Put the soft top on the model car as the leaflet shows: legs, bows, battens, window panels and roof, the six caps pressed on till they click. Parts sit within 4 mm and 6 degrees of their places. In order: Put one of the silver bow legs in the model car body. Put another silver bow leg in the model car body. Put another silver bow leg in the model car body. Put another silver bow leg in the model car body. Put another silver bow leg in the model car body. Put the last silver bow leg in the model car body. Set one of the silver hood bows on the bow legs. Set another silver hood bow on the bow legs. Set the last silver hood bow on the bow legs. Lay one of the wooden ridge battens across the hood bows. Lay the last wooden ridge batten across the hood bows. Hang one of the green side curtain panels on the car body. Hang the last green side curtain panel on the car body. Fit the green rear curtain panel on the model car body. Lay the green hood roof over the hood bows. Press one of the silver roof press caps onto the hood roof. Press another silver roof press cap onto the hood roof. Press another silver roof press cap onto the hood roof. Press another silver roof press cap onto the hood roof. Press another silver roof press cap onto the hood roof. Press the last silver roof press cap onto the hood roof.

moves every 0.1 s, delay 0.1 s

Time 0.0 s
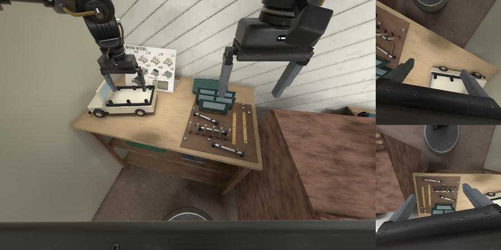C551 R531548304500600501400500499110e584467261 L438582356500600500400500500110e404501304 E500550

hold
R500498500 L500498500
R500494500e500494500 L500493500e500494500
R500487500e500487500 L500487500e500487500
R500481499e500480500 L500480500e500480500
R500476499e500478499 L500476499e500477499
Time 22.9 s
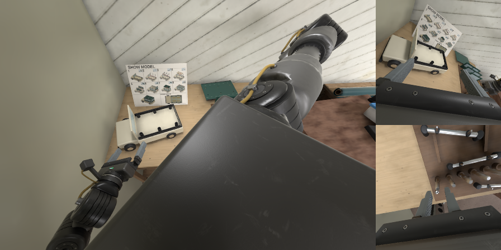C558 R558669334500600501600500507030e596551353 L441621296507538592593464508110e408635183 E448557

hold
R499500500
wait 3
R499506500
R499513501499499500500
R499520501
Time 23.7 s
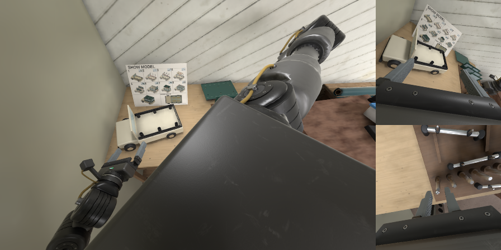C558 R557671335500600500600500507030e595552354 L441621296507538592593464508110e408635183 E448557

R500522500
R500518500
R500512500
R500506500
hold
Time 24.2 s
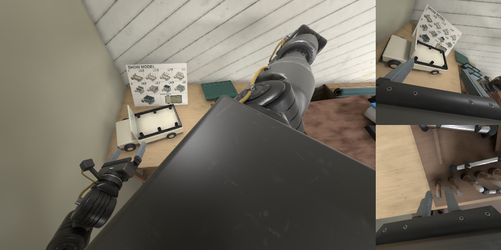C558 R557679335500600499600500508030e590558357 L441621296507538592593464508110e408635183 E448557

hold
R500500500500500500470
hold
hold
hold
hold
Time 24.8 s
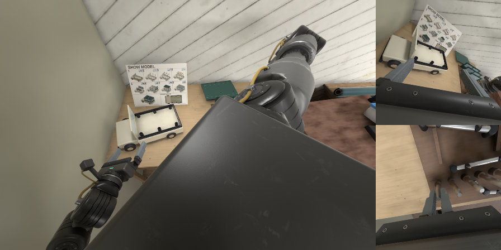C558 R557680335500600500600500508011e590559357 L441621296507538592593464508110e408635183 E448557

hold
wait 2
R499487500
R499473500
R496461500500501500500
R491458501
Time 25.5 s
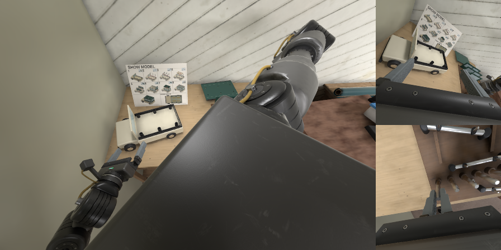C558 R557673335500600500600500508011e593555355 L441621296507538592593464508110e408635183 E448557

R479465504500503500500
R468476508500505500500
R456486513500507500500
R448490515500508499500
R445492515500509499500
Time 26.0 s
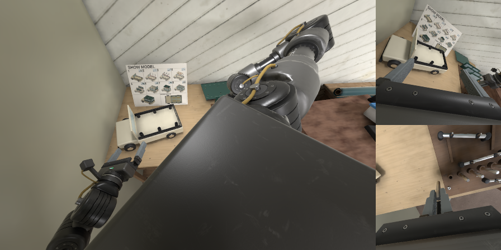C558 R542659339499600500600501500011e592552356 L441621296507538592593464508110e408635183 E448557

R445492514500509499500
R446492513500509500500e450518525
R445491514500508500500
R445491514500508500500
R445492514500509500500e444501517
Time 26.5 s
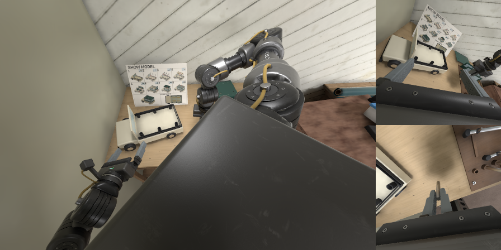C558 R515654346500600500599500485011e569564369 L441621296507538592593464508110e408635183 E448557

R445493514500509500500e442488516
R446492515501508500500e442480513
R446492514501508500500e446482509
R446492514500509500500e447487504
R446494514500509500500e447487501
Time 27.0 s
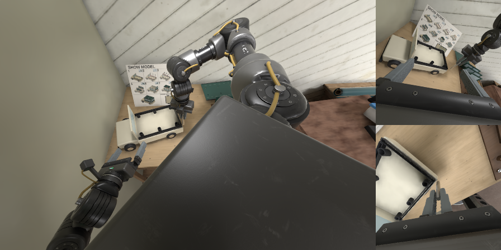C558 R487651353500600500595500470011e540559376 L441621296507538592593464508110e408635183 E448557

R446495515500509500500e449489498
R445495515501508501500e452492496
R445495514501508501500
R446496514501508500500
R446495514500509500500
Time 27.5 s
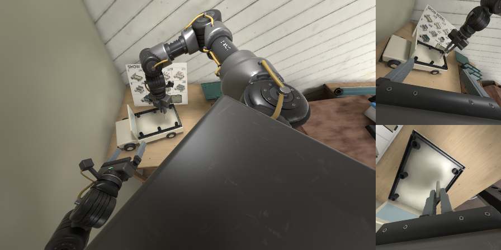C558 R459647361500600500590500456011e515554375 L442620296507538592593464508110e407635184 E448557

R445496514500509500500
R445496514500509501500e451493481
R445496514501508501500e447491478
R446495515501508501500e448494473
R449499514501508500500
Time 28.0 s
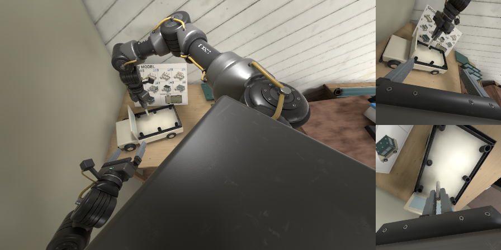C558 R432646368500600499582499443011e490553366 L441621296507538592593464508110e408635183 E448557

R456503512501507500500
R469509509501505501500
R482512506501503501500
R493509503
hold
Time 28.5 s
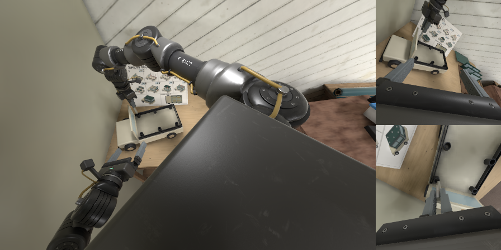C558 R415649373500600500576500435011e469557352 L442621296507538592593464508110e408635183 E448557

hold
R501500500
hold
R500504501
R499510503
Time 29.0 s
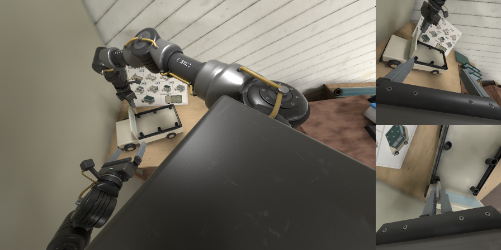C558 R415650373500600500576500435011e468558351 L442621296507538592593464508110e408635183 E448557

R499516503
R499519502500501500500
R500520501
R500518501
R500512500
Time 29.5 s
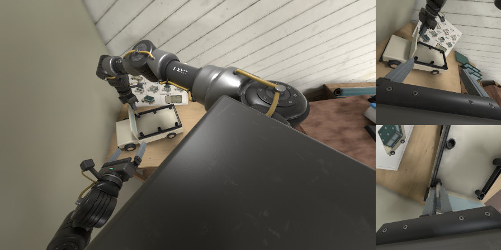C558 R414658374500600499576500434011e465565347 L442621296507538592593464508110e408635183 E448557

R500506500501500500500
hold
hold
R500501501
hold
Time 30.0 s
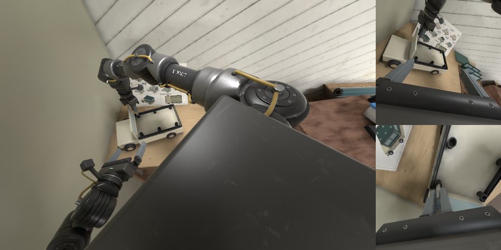C558 R414660374500600500575500434011e464567346 L441621296507538592593464508110e408635183 E448557

hold
R500501501500500500510
hold
hold
R500500500
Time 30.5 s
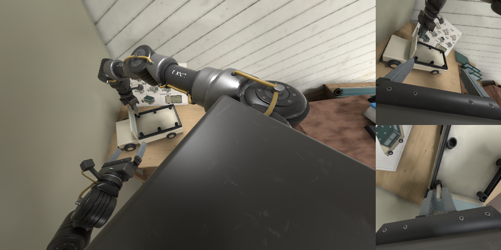C558 R414661374500600500576500434021e464568345 L441621296507538592593464508110e408635183 E448557

R500497499
R500486500
R500473500
R501458500
R503451499
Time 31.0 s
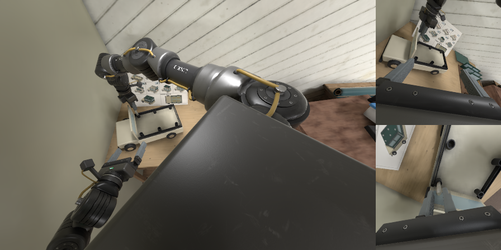C558 R414654374500600500575500434021e466564347 L442621296507538592593464508110e408635183 E448557

R509457497
R518471494
R532488492e537481529
R544500490500500499509e545485531 Le498500501
R554508488e550494530
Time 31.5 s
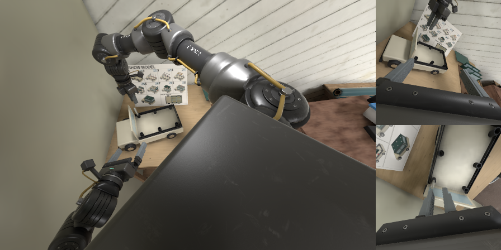C558 R424640371500600501576500434021e478551359 L442622296507538592593464508110e409636183 E448557

R556511486e551503527
R555510486499500500500e551503523
R556512485e549504519 Le501499499
R557512485e549506516
R557510485e548506513
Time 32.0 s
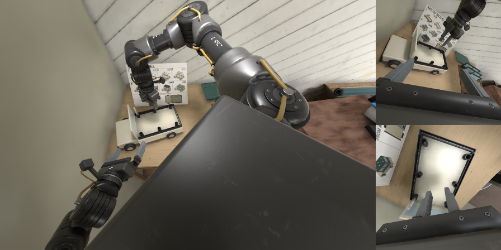C558 R451643364500600501576501434030e503549372 L442621296507538592593464508110e407635184 E448557

R556511486e547507511
R556511486e546505507
R556512486
R556511485
R556511486
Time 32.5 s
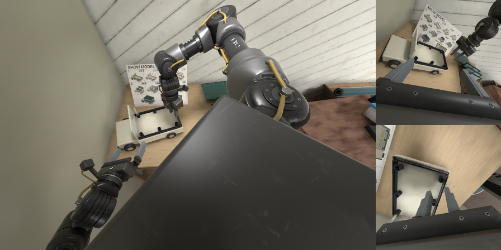C558 R480649357500600501576500434030e527552376 L441621296507538592593464508110e407635183 E448557

R556511486
R556511486
R556511486
R556511486
R555511486
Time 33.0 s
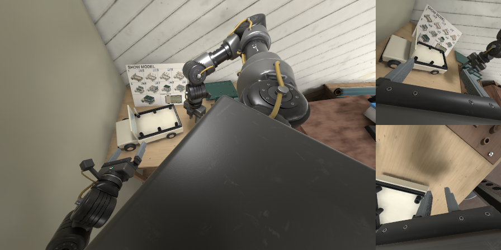C558 R508655350500600500576500434030e553557374 L441621296507538592593464508110e407635183 E448557

R556511486
R556511485
R556511485
R556511486
R556511486
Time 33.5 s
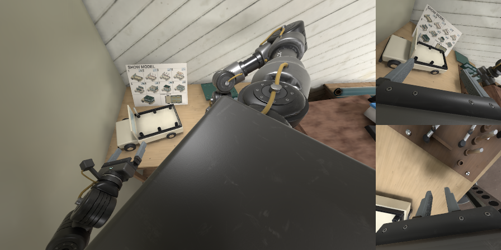C558 R536661343500600500576500435030e582558363 L441621296507538592593464508110e407635183 E448557

R555511486
R554511486e539481466
R551511488e527479473
R539511491e513483486
R526510494500499500500e503489496
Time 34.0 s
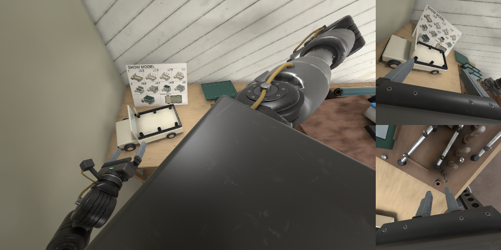C558 R563667337501600500575500434030e603550346 L441621296507538592593464508110e407635183 E448557

R511506498
R504503499
hold
hold
hold
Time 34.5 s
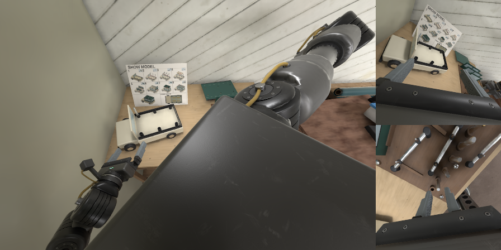C558 R568669335501600500576500435030e604547345 L442621296507538592593464508110e407635183 E448557

hold
R499506500
R499513500500501501500e486507514
R499520500e482511519
R500522500e481515519
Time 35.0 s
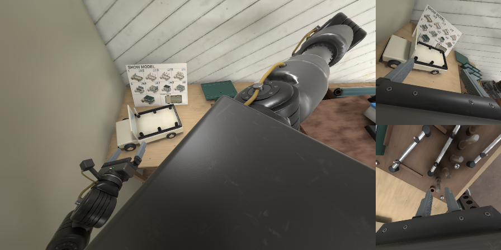C558 R567672335500600500575500434030e601548348 L441621296507538592593464508110e407635183 E448557

R499519501
R500512499
R500506499
hold
hold
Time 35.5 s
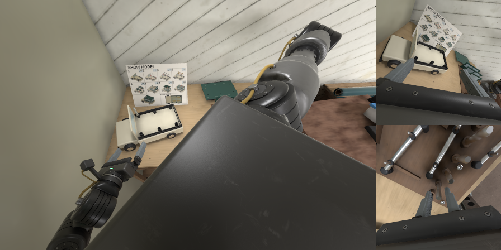C558 R567680335500600500575500434030e595554354 L441621296507538592593464508110e408635183 E448557

R500500500500500500470
hold
hold
hold
hold
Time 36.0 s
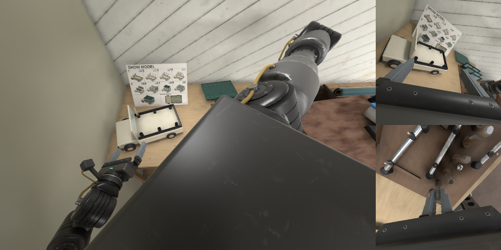C558 R567680335500600500575500434011e595554354 L441621296507538592593464508110e408635183 E448557

hold
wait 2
R499486500
R498472500
R495463499
R488464499
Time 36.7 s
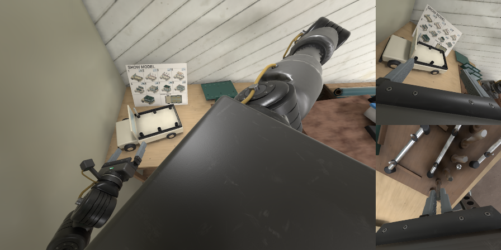C558 R567675335500600500575500434011e598550350 L441621295507538592593464508110e408635183 E448557

R474473500
R459486501
R447496502
R442500502
R441501501
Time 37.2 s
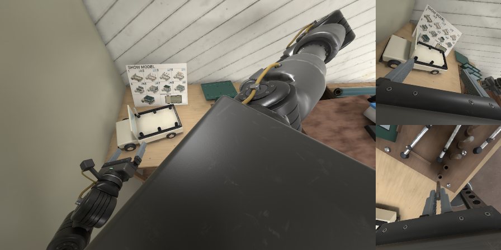C558 R552663336499600500576501434011e596550353 L441621296507538592593464508110e407635183 E448557

R440500500
R440500500
R441500500
R441501501500500499500
R441501501e430518517
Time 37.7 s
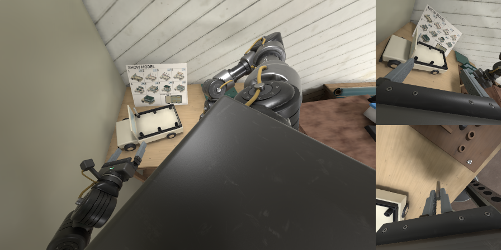C558 R522663336499600500576501435011e568569368 L441621296507538592593464508110e408635183 E448557

R440500500e428508514
R441500500e428497510
R441500500e432492506
R441499501e438494500
R442495500e441489497
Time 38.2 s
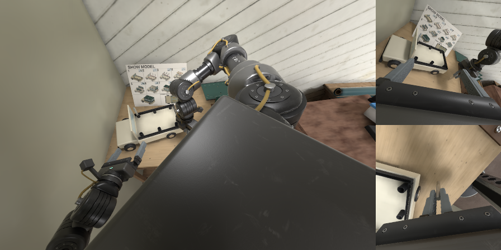C558 R492663336500600500576500435011e533572375 L442621296507538592593464508110e407635183 E448557

R443490501e445484495
R446480501e450475494
R448473500e454471492
R447475500e456475489
R445483500
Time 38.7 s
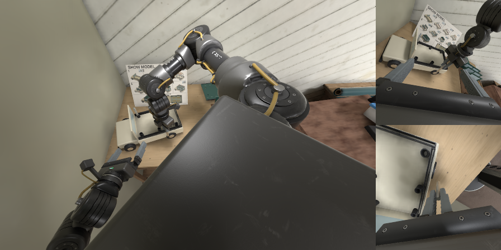C558 R464656337500600500576500435011e506562372 L441621296507538592593464508110e408635183 E448557

R443488501
R443490501
R448488501
R457488500e466485481
R469495500e475485484
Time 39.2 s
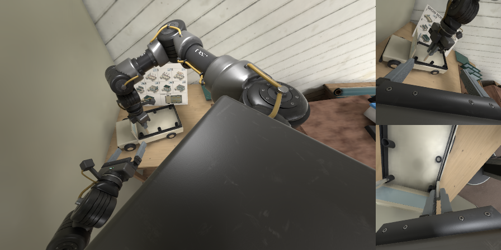C558 R436649337501600500576499435011e485557363 L442621296507538592593464508110e408635183 E448557

R481505500
R493508500
hold
hold
hold
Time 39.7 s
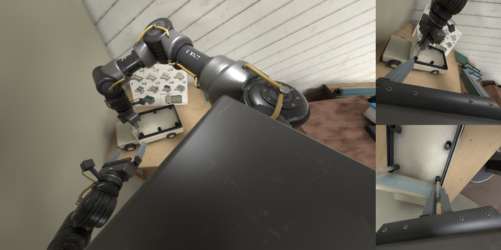C558 R427650337500600500576500435011e477555358 L442621296507538592593464508110e408635183 E448557

hold
hold
R499506501
R499513502501499500500
R500519502
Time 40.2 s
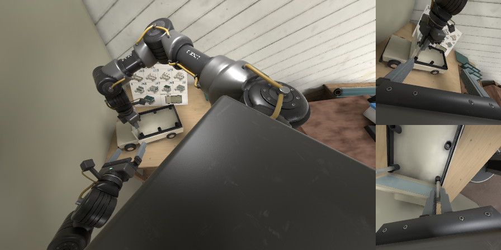C558 R427651337500600500576500435011e477555359 L441621296507538592593464508110e408635183 E448557

R500520500
R501518500
R500514500
R500508500
hold
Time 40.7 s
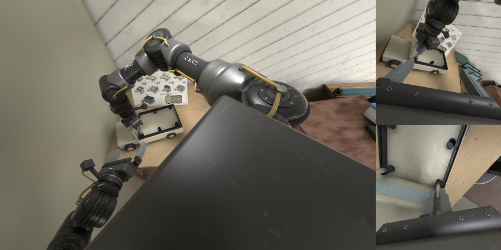C558 R427660338500600501576500435011e476561357 L441621296507538592593464508110e408635183 E448557

hold
R500500500500500500510
hold
hold
hold
hold
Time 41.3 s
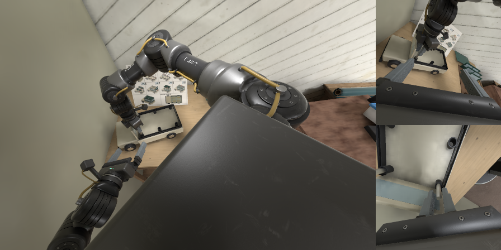C558 R427660338500600501576500435021e476562357 L442621296507538592593464508110e408635183 E448557

hold
R500493500
R500480500
R500465500
R501453499e505466505
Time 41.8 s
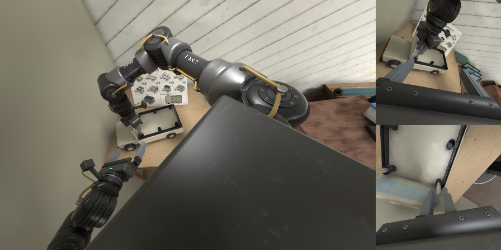C558 R427655338500600501576500435021e476560357 L442621296507538592593464508110e408635183 E448557

R506454499e507465505
R512466500500498499500e510466506
R523486500499496499500e515480509 Le498500501
R534505500499495499500e521496513
R543521500500494500509e527512517
